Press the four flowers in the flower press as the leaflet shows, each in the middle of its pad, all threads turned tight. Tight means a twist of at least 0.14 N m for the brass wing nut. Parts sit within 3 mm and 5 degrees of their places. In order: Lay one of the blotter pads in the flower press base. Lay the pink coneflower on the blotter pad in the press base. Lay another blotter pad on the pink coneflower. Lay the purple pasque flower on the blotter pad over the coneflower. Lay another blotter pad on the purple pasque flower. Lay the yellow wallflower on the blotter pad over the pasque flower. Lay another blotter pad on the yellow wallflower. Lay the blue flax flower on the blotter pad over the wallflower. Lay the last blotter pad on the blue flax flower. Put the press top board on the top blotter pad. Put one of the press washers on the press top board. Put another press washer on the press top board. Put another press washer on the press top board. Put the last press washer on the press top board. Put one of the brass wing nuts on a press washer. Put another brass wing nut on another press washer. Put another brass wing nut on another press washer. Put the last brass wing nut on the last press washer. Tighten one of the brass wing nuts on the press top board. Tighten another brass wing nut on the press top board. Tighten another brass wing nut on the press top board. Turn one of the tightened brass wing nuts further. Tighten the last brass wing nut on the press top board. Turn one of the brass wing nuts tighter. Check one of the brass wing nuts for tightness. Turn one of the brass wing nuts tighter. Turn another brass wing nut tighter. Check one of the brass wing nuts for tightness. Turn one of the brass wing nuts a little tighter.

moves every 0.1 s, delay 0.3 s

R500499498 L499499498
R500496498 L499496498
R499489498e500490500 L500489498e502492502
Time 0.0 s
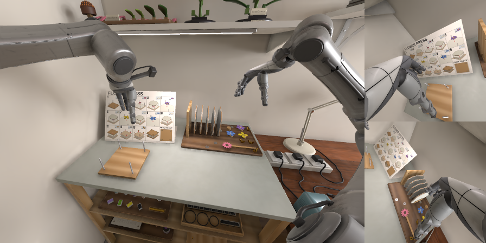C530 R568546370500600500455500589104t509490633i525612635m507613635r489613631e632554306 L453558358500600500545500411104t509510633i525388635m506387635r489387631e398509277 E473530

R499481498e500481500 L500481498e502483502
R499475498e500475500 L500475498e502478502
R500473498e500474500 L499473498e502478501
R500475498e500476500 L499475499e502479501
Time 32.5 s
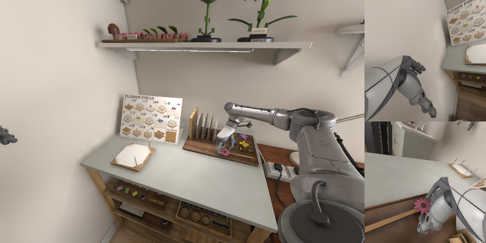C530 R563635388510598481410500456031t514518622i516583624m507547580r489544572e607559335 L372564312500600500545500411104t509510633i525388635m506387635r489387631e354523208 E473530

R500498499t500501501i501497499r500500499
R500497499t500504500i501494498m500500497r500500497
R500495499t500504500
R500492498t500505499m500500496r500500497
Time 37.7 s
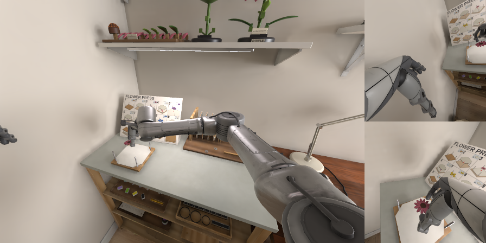C530 R431612382467593483455500589028t514519623i517579624m507548570r489546562e548569353 L373564312500600500545500411104t509510633i525388635m506387635r489387631e354523207 E473530

hold
R503499500
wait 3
R501501499501500498500
R501505499503500495500
R500510500505500490500
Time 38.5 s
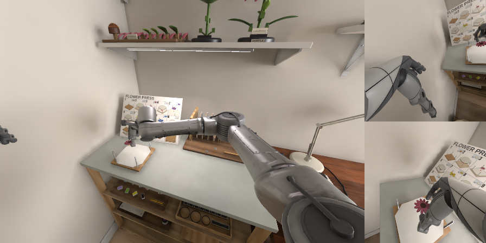C530 R432612382467593483455500589028t514519623i517579624m507548570r489546562e549569353 L373564312500600500545500411104t509510633i525388635m506387635r489387631e354523207 E473530

R500515500506500487500
R500519500506500489500
R500523499505500492500
R501526500e489509498
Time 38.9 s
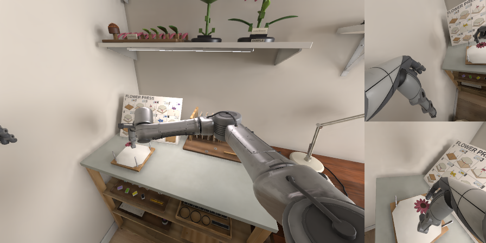C530 R432616382477597488455500589028t514519623i517579624m507548570r489546562e546569353 L373564312500600500545500411104t509510633i525388635m506387635r489387631e354523207 E473530

R502527499e496514497
R502522500e498515497
R502516500e497511498
R501510499
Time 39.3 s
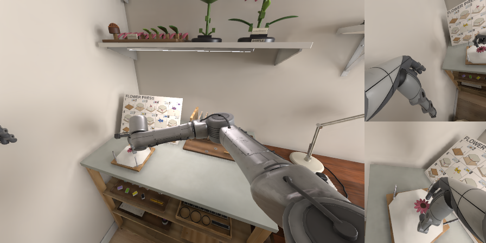C530 R432626382487599493455500589028t514519623i517579624m507548570r489546562e540570353 L373564312500600500545500411104t509510633i525388635m506387635r489387631e355522208 E473530

R501505499
R501501499
Rt500505499i500495500
Rt500504499i500496500
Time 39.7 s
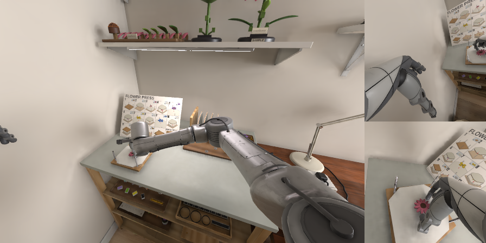C530 R432633382487599493455500589028t515520623i517579623m507548570r489546562e540574352 L373564312500600500545500411104t509510633i525388635m506387635r489387631e354522207 E473530

Rt500502500i500500501m500499511r500498509
Rt501504500i500498501
Rt500504500i500497501
Rt501505500
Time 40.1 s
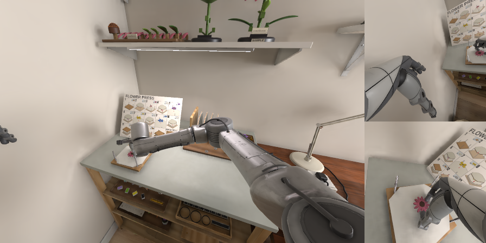C530 R432633382487599493455500589017t516526622i518571622m507548570r489545562e540575352 L373564312500600500545500411104t509510633i525388635m506387635r489387631e354522207 E473530

Rt501504500i501495500
Rt501504500i501495500
Rt501504500i501495500
Rt500504500i500495500
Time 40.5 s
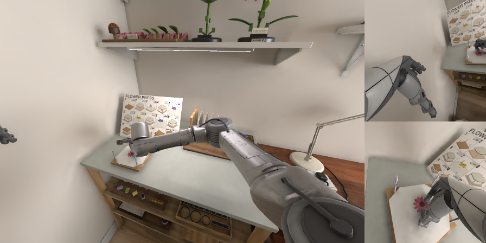C530 R432633382487599493455500589011t516531622i518569624m507547580r489543571e540575352 L373564312500600500545500411104t509510633i525388635m506387635r489387631e354522207 E473530

Rt501504500i500495500
Rt500504500i500495500
Rt501504500i501495500
Rt501504501i501495500
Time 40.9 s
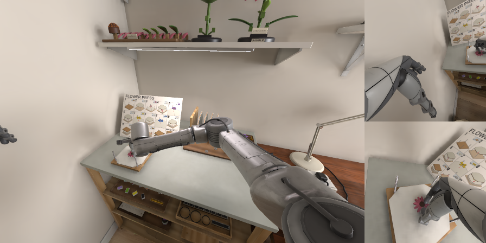C530 R432633382487599493455500589004t517535622i519563624m507547580r489544571e540575352 L373564312500600500545500411104t509510633i525388635m506387635r489387631e354522207 E473530

Rt500501501i500498500
Rt500496500i499507499
R501497499t499492500i498511500
R501495499t498490500i498513500
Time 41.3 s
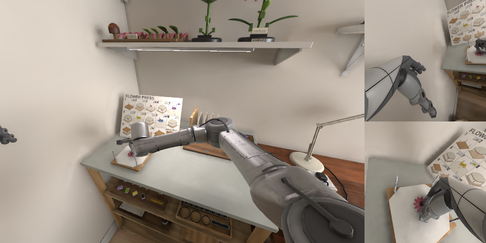C530 R432633382487599493455500589000t518540622i520558624m507547580r489544571e540575352 L373564312500600500545500411104t509510633i525388635m506387635r489387631e354522208 E473530

R501493500t498489500i498512500
R500493500500500501500t498489500i498512500
R499493501499500502500t498489500i499511500
R498493502498500503500t498489503i499511503
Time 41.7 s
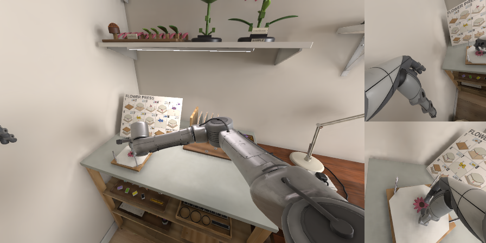C530 R432632382487599493455500589010t517532623i518569624m507547580r489544571e540575352 L373564312500600500545500411104t509510633i525388635m506387635r489387631e354522207 E473530

R497493503498500503500t498490505i500510506
R497494503499500503500
R497495502499500503500t499496502
R499496501
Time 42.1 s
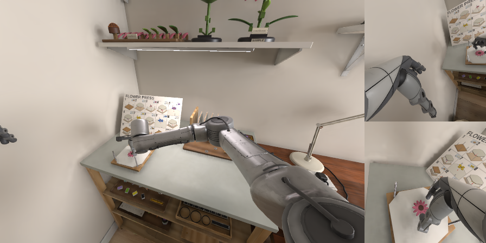C530 R431629383484598492455500589031t514518624i516584626m507547580r489544571e540574352 L373564312500600500545500411104t509510633i525388635m506387635r489387631e354522207 E473530

hold
R501499499500500501500t500500501
R501499499
hold
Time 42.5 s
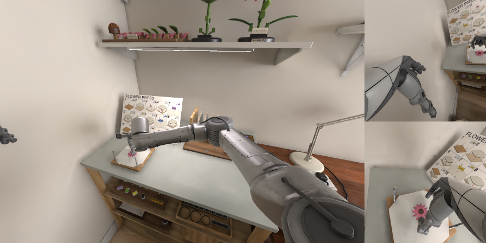C530 R429628384481598490455500589039t513513628i517589630m507547580r489544571e540574352 L373564312500600500545500411104t509510633i525388635m506387635r489387631e354522207 E473530

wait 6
R501501499
R501502498
R501505498
R501508498
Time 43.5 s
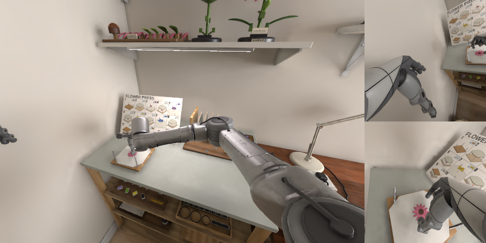C530 R429628384480598490455500589039t513513629i517589630m507547580r489544571e540574352 L373564312500600500545500411104t509510633i525388635m506387635r489387631e354522207 E473530

R501510499
R502509499
R502507500
R502505500500500500500
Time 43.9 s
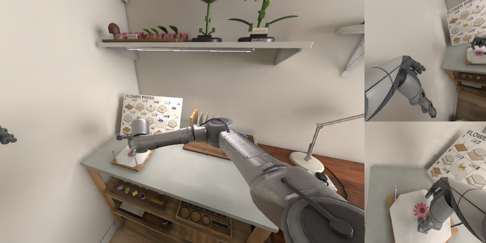C530 R429630384480598490455500589039t513513629i517589630m507547580r489544571e540575352 L373564312500600500545500411104t509510633i525388635m506387635r489387631e354522207 E473530

hold
hold
Rt500499500
hold
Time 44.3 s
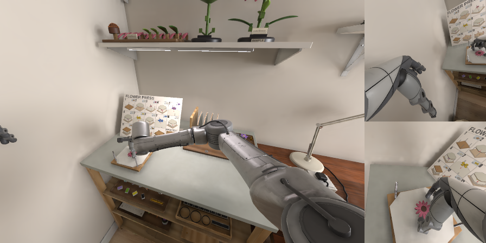C530 R429633384480598490455500589039t513513628i517589630m507547580r489544571e539577351 L373564312500600500545500411104t509510633i525388635m506387635r489387631e354522208 E473530

Rt500501498i499498498
R502504500t501505495i499495495
R502505500
R501504500t501504497i500495496
R501503500t501503498i501495498
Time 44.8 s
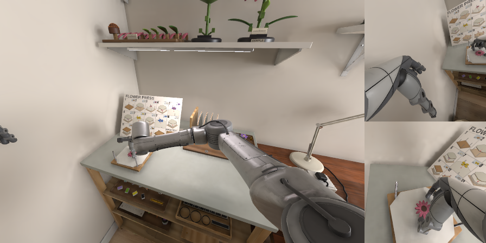C530 R429633384480598490455500589038t513513627i516588629m507547580r489544571e539577351 L373564312500600500545500411104t509510633i525388635m506387635r489387631e354523208 E473530

R502502499i501495499
Ri501496500
Rt499499504i500498500
Rt499503503i500495499m500500498r500500498
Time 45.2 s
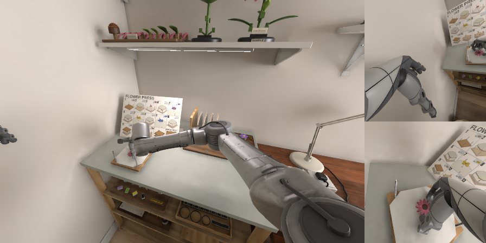C530 R429635384480598490455500589031t514518622i516582624m507547580r489544571e539578351 L373564312500600500545500411104t509510633i525388635m506387635r489387631e354522208 E473530

R502500499t500504503m500500496r500500497
R501500499t500505500i501494499r500500497
R501498500t500504499m500500497r500500497
R501495500t500504499m500500497r500500497
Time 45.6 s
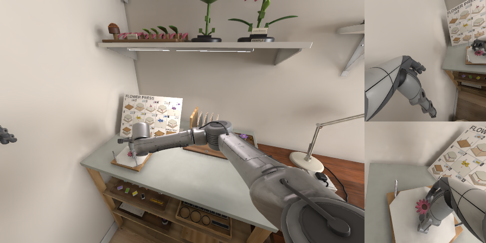C530 R429634384480598490455500589028t514519624i517580623m507547579r489544570e539578351 L373564312500600500545500411104t509510633i525388635m506387635r489387631e354523208 E473530

R502491500t500504499m500500497r500500497
R502489499t500505498m500500497r500501497e498491502
R502488499t500505498m500500497r500501497
R501489499
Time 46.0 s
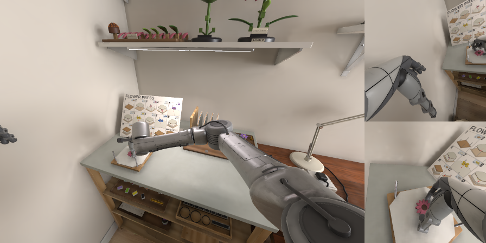C530 R429633383480598490455500589028t514519624i517579624m507547575r489544566e539578351 L373564312500600500545500411104t509510633i525388635m506387635r489387631e355522207 E473530

R501491499t500505499m500500497r500501498
R501493500
R501496500
hold
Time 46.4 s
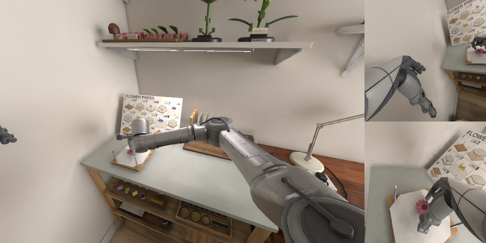C530 R429629383480598490455500589028t514519623i517579624m507548572r489545563e540574352 L373564312500600500545500411104t509510633i525388635m506387635r489387631e354522208 E473530

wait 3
R503501498
R505502498
R507505497
R507507497
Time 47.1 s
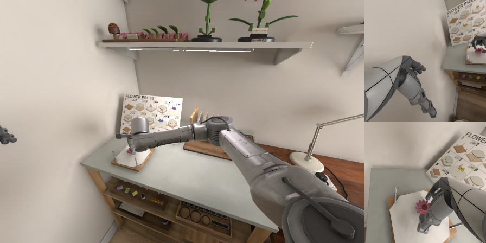C530 R429628384480598490455500589028t514519623i517579624m507548570r489545562e540573352 L373564312500600500545500411104t509510633i525388635m506387635r489387631e354522207 E473530

R505508498
R503508499
R502506499
R502503499
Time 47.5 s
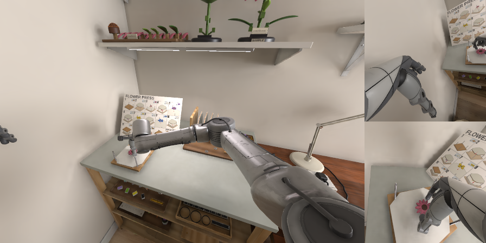C530 R431630383480598490455500589028t514519623i517579624m507548570r489545562e542575352 L373564312500600500545500411104t509510633i525388635m506387635r489387631e354522207 E473530

R501501499
hold
hold
hold
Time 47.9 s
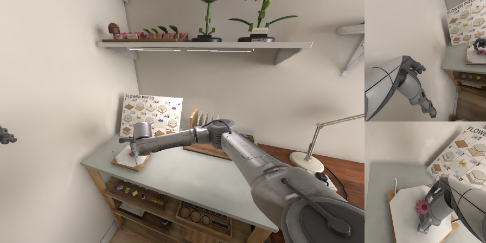C530 R431633382480598490455500589028t514519623i517579624m507548570r489545562e542577351 L373564312500600500545500411104t509510633i525388635m506387635r489387631e354522207 E473530

hold
R502498500t500503500i500497499
R502497500t500499500i500499500
R501496500t500499501i500501500
R501496499
R501495499t500498502i500503500m500500501r500500501
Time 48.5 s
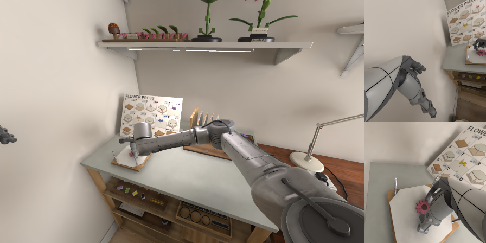C530 R431633382480598490455500589028t514519623i517579624m507548570r489545562e542577351 L373564312500600500545500411104t509510633i525388635m506387635r489387631e354522207 E473530

R501492499t499497503i499507503m500499505r500499505
R501485500t499498502m500500507r500499506
R502478500m500500507r500499506
R502470499t500501499m500500505r500499505e500481503
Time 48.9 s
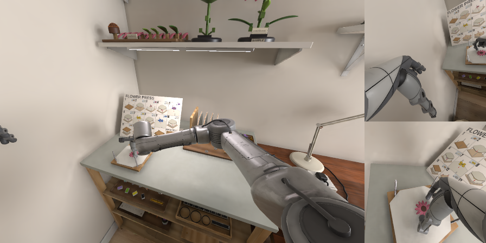C530 R431631382480598490455500589031t514517625i517581624m507547570r489545562e542576352 L373564312500600500545500411104t509510633i525388635m506387635r489387631e354522207 E473530

R501464499m500500503e497475504
R501468499m500500502e496480503
R502477500
R501487499t500499500
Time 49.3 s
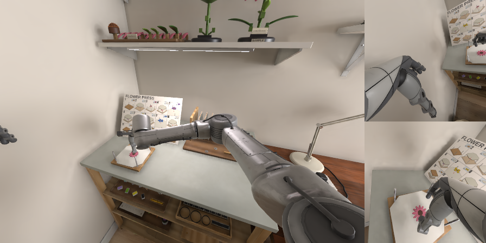C530 R431622382480597490455500589034t514516626i516586627m507547578r489544570e543572352 L373564312500600500545500411104t509510633i525388635m506387635r489387631e354523207 E473530

hold
hold
hold
hold
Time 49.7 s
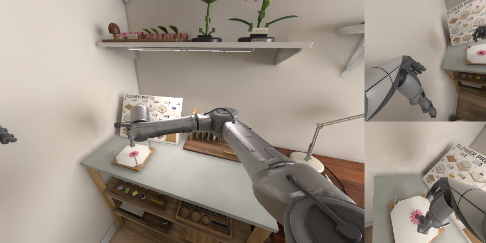C530 R431613382480598490455500589035t514516625i516586627m507547580r489543571e543565353 L373564312500600500545500411104t509510633i525388635m506387635r489387631e354522208 E473530

R502503500t499499502i500502503
R502508500
R501516500
R501522500t500499501
R501525499
R502524500500500500500
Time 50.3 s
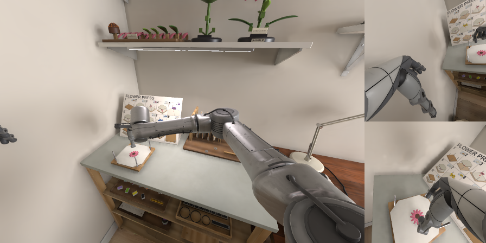C530 R431615383480598490455500589037t513514627i516588629m507547580r489543571e543566353 L373564312500600500545500411104t509510633i525388635m506387635r489387631e354522208 E473530

R502521500
R501518499
R501515499e497508498
R501512499e496504499
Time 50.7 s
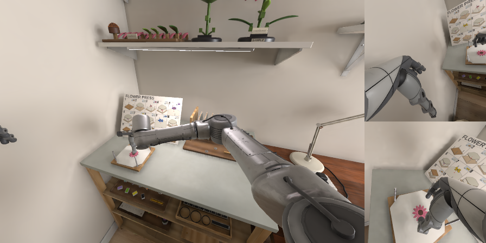C530 R431625383481598490455500589038t513514628i516588630m507547580r489543571e542572352 L373564312500600500545500411104t509510633i525388635m506387635r489387631e354522207 E473530

R502509500e497504499
R502505500e497505499
R502502500
Ri500501500
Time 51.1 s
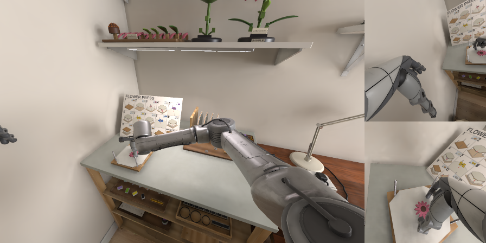C530 R431632382481598490455500589038t513513628i516588630m507547580r489543571e542576352 L373564312500600500545500411104t509510633i525388635m506387635r489387631e354522207 E473530

Rt500499501
hold
Rt500501499i500499498
R502504500t501505495i500495495
hold
R502504500i500495496
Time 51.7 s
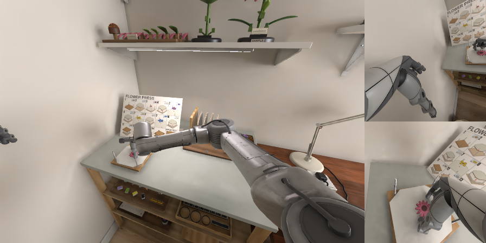C530 R431633383481598490455500589038t513513628i516589630m507547580r489543571e542577352 L373564312500600500545500411104t509510633i525388635m506387635r489387631e354523208 E473530

R501502500t501502498i501495498
R501501499i501495499
R501501499t501502500i501495500
Rt499501504i500498500
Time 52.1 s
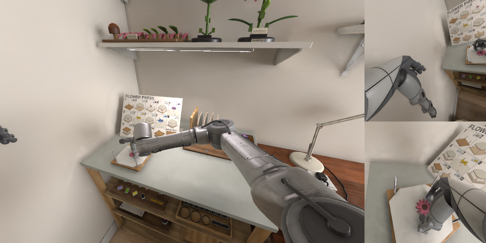C530 R431634383481598490455500589031t514518623i516583624m507547580r489543571e542577351 L373564312500600500545500411104t509510633i525388635m506387635r489387631e354522208 E473530

Rt500504503i501496499m500500497r500500498
R502500499r500500497
R501500499t500505499i500494499m500500496r500500497
R501498500t500504499i500494499m500500497r500500497
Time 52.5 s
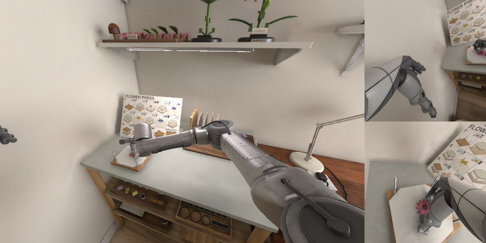C530 R431635383481598490455500589030t514517622i517580624m507547580r489543571e542578351 L373564312500600500545500411104t509510633i525388635m506387635r489387631e354523208 E473530

R501494500t500504499m500500497r500500497
R501491499t500504499m500500497r500500497
R501488499
R502488499t500505499m500500497r500501497
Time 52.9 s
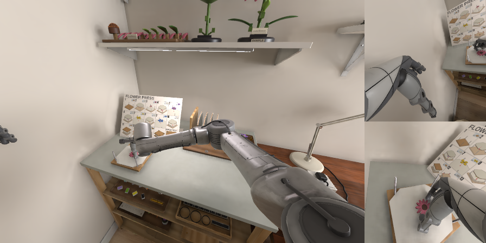C530 R431634383481598490455501589028t514519624i517579624m507547576r489543568e542577351 L373564312500600500545500411104t509510633i525388635m506387635r489387631e354523208 E473530

R502489500
R501491500
R501493499t500505499m500501498r500501499
R501496499
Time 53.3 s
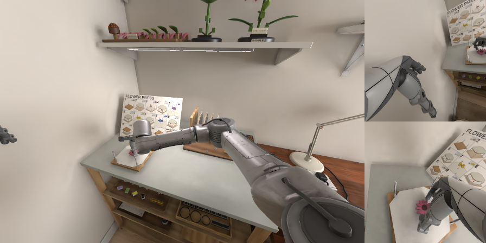C530 R431630383481598490455500589028t514518623i517578624m507547572r489544564e542575352 L373564312500600500545500411104t509510633i525388635m506387635r489387631e354522208 E473530

hold
hold
hold
hold
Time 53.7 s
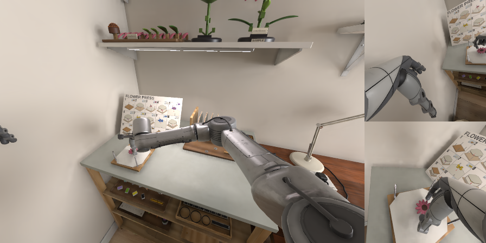C530 R431628383481598490455500589029t514518623i517579624m507548570r489545562e542574352 L373564312500600500545500411104t509510633i525388635m506387635r489387631e354522207 E473530

R501503500
R501507501
R501511502
R501513501
R502511500
R502506500
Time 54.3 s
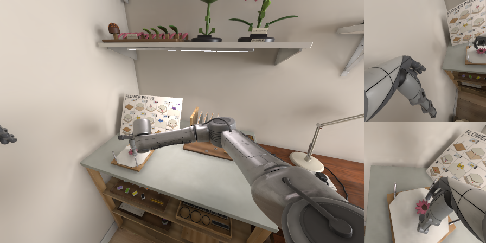C530 R431630383481598490455500589029t514518623i517579624m507548569r489545562e542575352 L373564312500600500545500411104t509510633i525388635m506387635r489387631e354522208 E473530

R501502500
hold
R501499499
hold
